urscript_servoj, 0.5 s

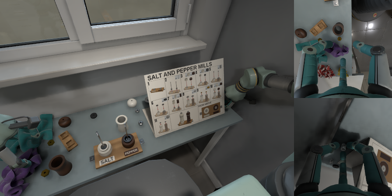R joints 84 81 -107 75 -99 60 66, 444 -640 21, 28 -1 -96, 1 100 -1, 22, tips 0 -19 146, 16 10 147, -16 10 147. L joints 132 49 -127 129 -96 85 -112, 374 238 215, 1 0 -100, -92 -40 0, 60, tips 0 38 147, 33 -19 147, -33 -19 146. Torso joints 326. Base. Head -21 44. Camera 101 -31 584, 67 -26 -70, -36 -93 0
servoj([1.4643, 1.4185, -1.8646, 1.3049, -1.7235, 1.0454, 1.1497]) # right
rq_move(215) # right
set_thumb([0.000, -0.019, 0.146]) # right
set_index([0.016, 0.010, 0.147]) # right
set_middle([-0.016, 0.010, 0.147]) # right
servoj([2.3002, 0.8594, -2.2101, 2.2564, -1.6771, 1.4892, -1.9634]) # left
rq_move(148) # left
set_thumb([0.000, 0.038, 0.147]) # left
set_index([0.033, -0.019, 0.147]) # left
set_middle([-0.033, -0.019, 0.146]) # left
set_torso([0.326])
set_base([0.000, 0.000, 0.0000])
set_head([-0.3668, 0.7700])

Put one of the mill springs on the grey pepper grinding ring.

servoj([1.4617, 1.4172, -1.8650, 1.3044, -1.7220, 1.0415, 1.1521]) # right
rq_move(255) # right
set_thumb([0.000, -0.010, 0.147]) # right
set_index([0.008, 0.004, 0.147]) # right
set_middle([-0.008, 0.004, 0.147]) # right
set_middle([-0.033, -0.019, 0.147]) # left
set_base([0.000, 0.000, 0.0004])
